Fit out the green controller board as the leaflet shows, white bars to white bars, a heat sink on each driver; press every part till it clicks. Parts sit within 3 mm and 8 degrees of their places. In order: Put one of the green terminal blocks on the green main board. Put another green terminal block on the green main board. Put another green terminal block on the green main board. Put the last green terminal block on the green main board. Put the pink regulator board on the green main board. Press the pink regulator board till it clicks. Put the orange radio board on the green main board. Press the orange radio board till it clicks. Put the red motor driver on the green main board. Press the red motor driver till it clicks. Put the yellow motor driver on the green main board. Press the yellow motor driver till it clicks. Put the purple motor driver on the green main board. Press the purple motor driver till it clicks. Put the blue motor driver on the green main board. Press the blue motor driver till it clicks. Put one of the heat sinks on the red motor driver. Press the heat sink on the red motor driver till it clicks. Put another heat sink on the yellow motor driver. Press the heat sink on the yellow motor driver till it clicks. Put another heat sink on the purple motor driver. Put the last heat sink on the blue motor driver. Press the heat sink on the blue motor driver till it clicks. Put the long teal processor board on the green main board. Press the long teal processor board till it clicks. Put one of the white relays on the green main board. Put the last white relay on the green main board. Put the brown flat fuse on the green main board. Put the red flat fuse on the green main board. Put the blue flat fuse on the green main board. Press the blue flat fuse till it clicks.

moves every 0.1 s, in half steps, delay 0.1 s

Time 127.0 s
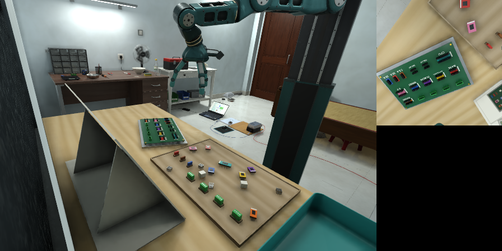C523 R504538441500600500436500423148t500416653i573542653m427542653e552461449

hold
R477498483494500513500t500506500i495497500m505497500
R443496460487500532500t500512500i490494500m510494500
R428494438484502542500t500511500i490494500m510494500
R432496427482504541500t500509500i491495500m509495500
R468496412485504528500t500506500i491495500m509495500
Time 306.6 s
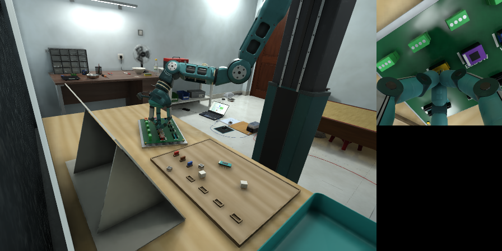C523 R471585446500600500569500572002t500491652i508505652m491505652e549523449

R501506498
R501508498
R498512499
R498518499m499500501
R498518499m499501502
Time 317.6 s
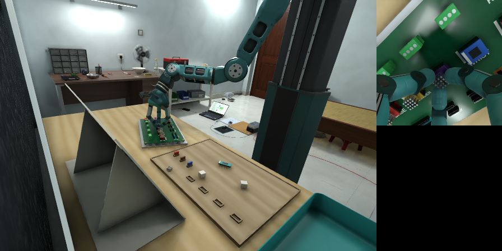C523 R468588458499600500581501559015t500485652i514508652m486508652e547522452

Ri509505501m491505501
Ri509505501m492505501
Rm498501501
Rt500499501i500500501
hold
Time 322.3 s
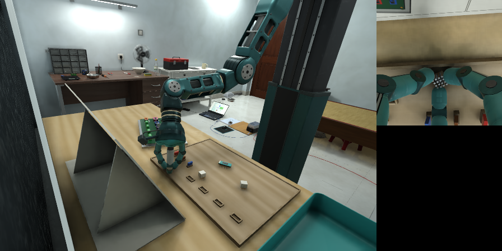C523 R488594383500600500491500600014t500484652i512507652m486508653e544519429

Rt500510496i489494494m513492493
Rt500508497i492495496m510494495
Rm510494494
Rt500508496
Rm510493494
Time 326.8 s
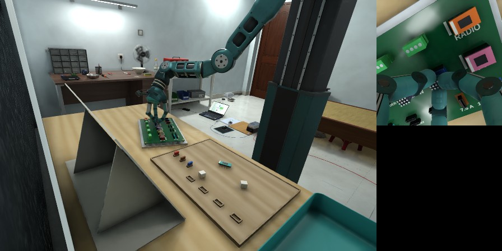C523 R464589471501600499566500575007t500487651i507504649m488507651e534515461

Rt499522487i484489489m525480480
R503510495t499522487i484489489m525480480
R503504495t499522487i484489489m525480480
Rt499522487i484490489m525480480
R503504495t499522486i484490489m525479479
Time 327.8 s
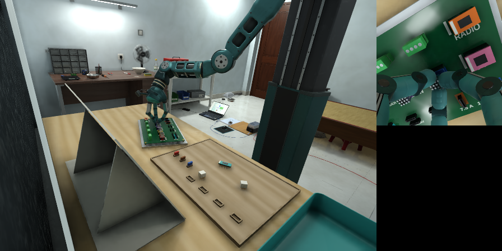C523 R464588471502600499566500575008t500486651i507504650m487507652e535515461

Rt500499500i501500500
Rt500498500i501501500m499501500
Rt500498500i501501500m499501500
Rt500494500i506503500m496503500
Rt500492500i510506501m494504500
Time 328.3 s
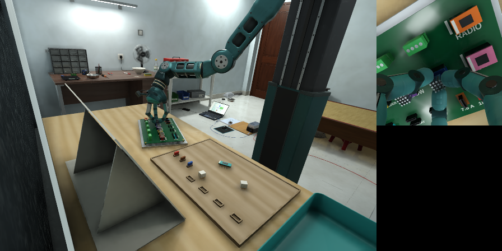C523 R464589470502600499566500575014t500483652i510506650m485509652e535515461

Rt500495500i512507502
Rt500498501i512507503
Ri505503502
Ri500500501
Ri498499500
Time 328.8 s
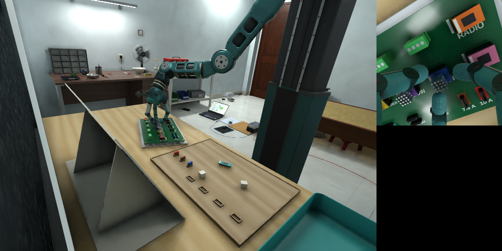C523 R465589470502600498566500575033t500476653i523513652m479512652e535515461

Ri498499500
hold
R500496500t500503500i498499500m502499500
R500480500t500505500i496498500m504498500
R500464500t500505500i496498500
R498468499501502503500t500505500i496498500m504498500
R498482496502504504500t500505500i496498500m504498500
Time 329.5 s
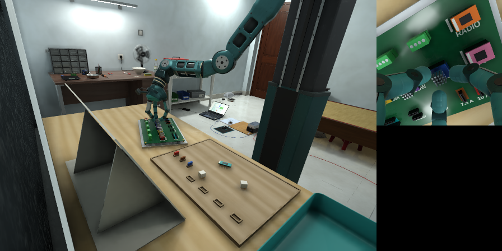C523 R464585470502600498566500575024t500481653i519511652m482511652e536516460

R500494496t500505500i496498500m504498500
R498496499502502501500t500505500i496498500m504498500
Rt500505500i496498500m504498500
Rt500503500i496497500m504498500
R500502500i496497500m504498500
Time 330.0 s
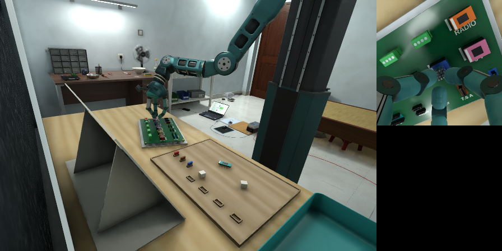C523 R464582470500600500568500573011t500489653i513508653m487507652e538517459

R500506500t500503499i497498499m503498499
R500508500t500506497i493496496m507496496
R500510500t500499500i499499500m501499500
R500514500
R498516499t500498501
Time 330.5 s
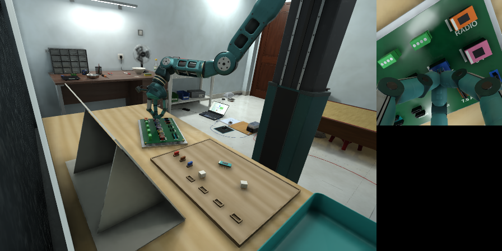C523 R464584470500600500568500573001t500492652i508505651m492505651e537517459

R498516499
R498520499
R498520499
R498516499m500500502
R498508499
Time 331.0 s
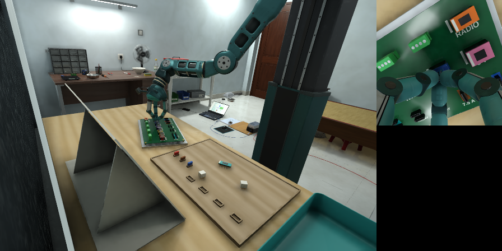C523 R464586470499600500568500573003t500490653i509505652m492505651e536516460

R500500500
R500490500500502500500m499501502
R500480500
R500470500
R503468499m500500499
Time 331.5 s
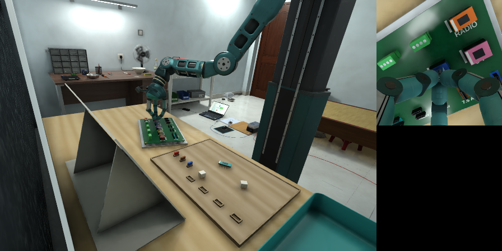C523 R464583470500600500569500573003t500490653i509505652m491505653e537517459

R503480499
R500494500
hold
hold
R513500480500490500500t500497500i502501500m498501500
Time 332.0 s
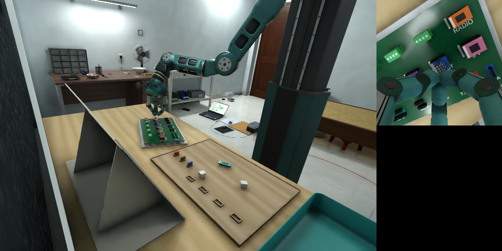C523 R464579470500600500569500573003t500490653i509505652m491505652e538517459

R529498457500482500500t500492500i507504500m493504500
R547500433500472500500t500487500i512507500m488507500
R558500414500464500500t500486500i513508500m487507500
R568500403500458500500
R572500399500454500500
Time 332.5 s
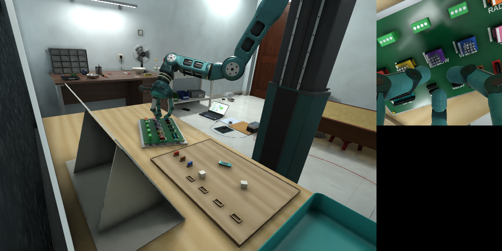C523 R473579457500600500553500585027t500477653i519511652m481511652e546522453

R575502398498450499500
R579502400499448497500
R579500403499448497500
R580500402498446499500
R582500403498442499500
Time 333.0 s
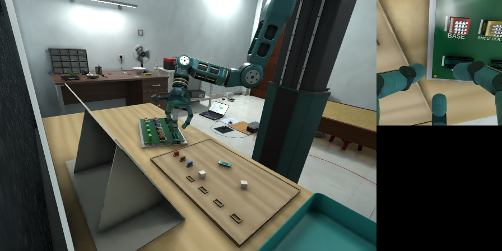C523 R493579430500600501511499599038t500473653i524514652m477514652e561526445

R584500406498438499500
R588500409498434499500
R592502413498430499500
R595502420498422499500
R595502427498416499500
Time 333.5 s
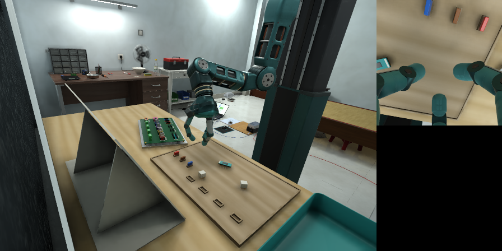C523 R516579406499600501454499589038t500473653i524514652m477514652e571527443

R579516441497418501500
R560532457495426504500
R540540480498452499500
R527540503503478492500
R512524507
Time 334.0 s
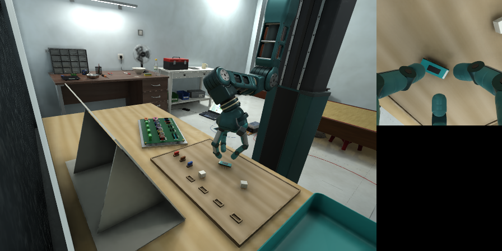C523 R535584392497600499409498542038t500473653i524514652m477514652e572527442

R502508504501498498500
hold
hold
hold
hold
R498500499
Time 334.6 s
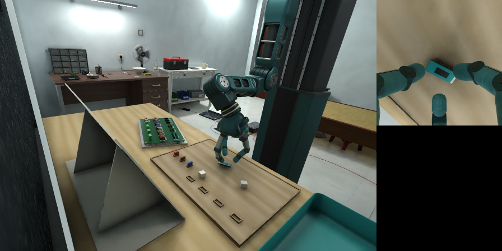C523 R537588393500600500408500539038t500473653i524514652m477514652e572527442

hold
hold
hold
Rt500496500i498499500m501499500
hold
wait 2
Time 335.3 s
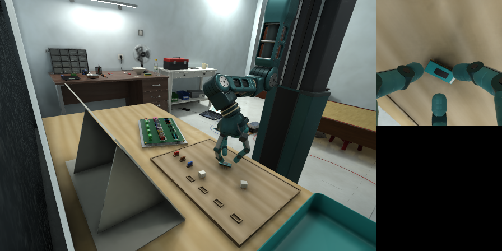C523 R537588393500600500408500539038t500470653i523513652m477513652e572527442

hold
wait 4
R501510498
R503520499
R502524501
R500522500
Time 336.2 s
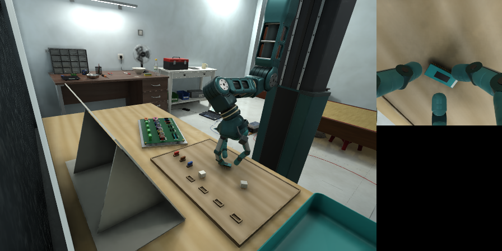C523 R537590393500600500408500539038t500469653i522513652m478513652e572527442

R500516500
R498510499
R500506500
hold
hold
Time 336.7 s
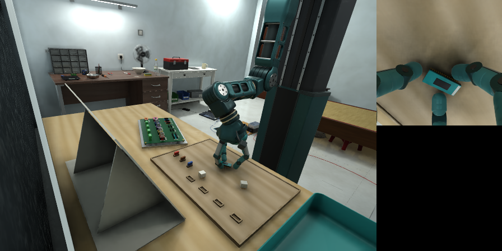C523 R537594393500600500408500539038t500469653i522513652m478513652e571527442

hold
Rt500508500i492495500m509495500
hold
Rm507496500
hold
Rt500502499i495497499m505497499
Rt500503499i493496499m507496499
Rt500504498i492495497m508495497
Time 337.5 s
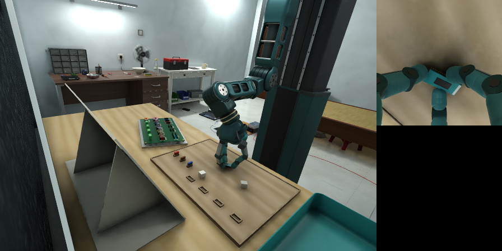C523 R537594393500600500408500539023t500476653i516509653m484509653e571527442

Rt500505498i491495496m509495496
Ri490494494m510494494
Rt500505498i489494493m511494493
hold
hold
R500492500
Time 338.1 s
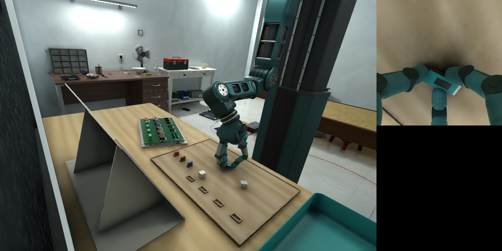C523 R537594393500600500408500539022t500477652i515509653m485509653e571527442

R498482499
R495466497497500501500
R487452490493496507500
R465448473483478523500
R444450458476456539500
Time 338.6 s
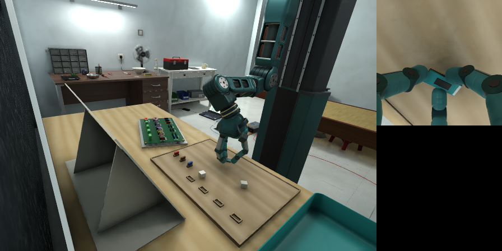C523 R536587392498600498408499538022t500477652i515509652m485509653e572527442

R429464458477438549500
R424478471485426554500
R420490492498422553500
R418494515510420551500
R419498544525420546500
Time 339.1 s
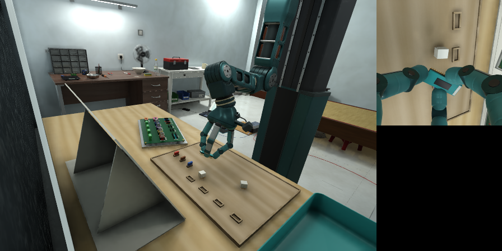C523 R517578384466590471409461487022t500477652i515509652m485509653e570527441

R422500569537420539500
R432500594547424527500
R446502613555428513500
R468504624557432495500
R487506626555434480500
